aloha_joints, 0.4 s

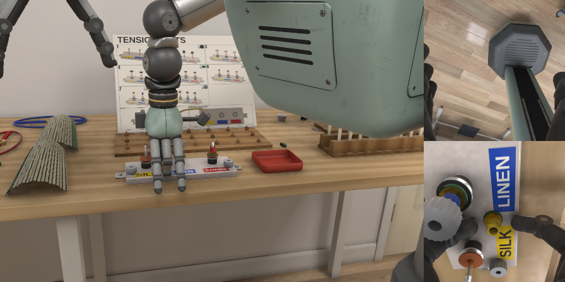R joints 93 5 -115 90 -65 3 17, 486 12 15, -1 1 -100, -92 39 1, 32, tips 0 -25 129, 23 97 134, 0 24 131, -23 96 135. L joints 147 53 -123 140 -75 32 -99, 360 245 282, 0 0 -100, 0 -100 0, 126, tips 0 76 145, 23 -74 147, 0 -74 147, -23 -74 147. Torso joints 707. Base. Camera -178 380 356, 76 -56 -34, -59 -81 2
[2.565, 0.919, -2.146, 2.436, -1.313, 0.557, -1.722, 1.00, 0.000, 0.076, 0.145, 0.023, -0.074, 0.147, 0.000, -0.074, 0.147, -0.023, -0.074, 0.147, 1.615, 0.094, -2.009, 1.564, -1.131, 0.050, 0.299, 0.25, 0.000, -0.025, 0.129, 0.023, 0.097, 0.134, 0.000, 0.024, 0.131, -0.023, 0.096, 0.135, 0.707, 0.000, 0.000, 0.000]

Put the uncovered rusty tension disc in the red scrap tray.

[2.565, 0.920, -2.145, 2.436, -1.313, 0.557, -1.721, 1.00, 0.000, 0.076, 0.145, 0.023, -0.074, 0.147, 0.000, -0.074, 0.147, -0.023, -0.074, 0.147, 1.638, 0.101, -1.991, 1.584, -1.151, 0.065, 0.310, 0.27, 0.000, -0.026, 0.129, 0.023, 0.101, 0.130, 0.000, 0.025, 0.131, -0.023, 0.102, 0.129, 0.707, 0.000, 0.000, 0.000]
